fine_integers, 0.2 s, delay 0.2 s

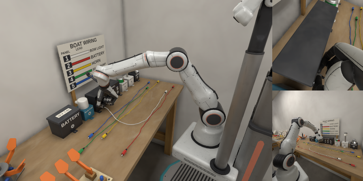R 691 255 850, 21 37 -91, 15 -93 -34, 0, tips 21 53 154, 27 79 158, 9 65 89, -15 61 79, -32 60 72. Base. Camera -109 814 1459, 58 -67 -46, -77 -64 -3
69099,25471,85020,-27499,-1510,-3297,0,2092,5290,15437,2667,7945,15760,924,6453,8894,-1471,6129,7880,-3159,5975,7158,0,0,0

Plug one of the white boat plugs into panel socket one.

68925,25385,85077,-27419,-2226,-3136,0,2666,7336,14350,3025,5832,14402,926,6446,8825,-1501,6156,7845,-3132,5962,7155,46,8,-5
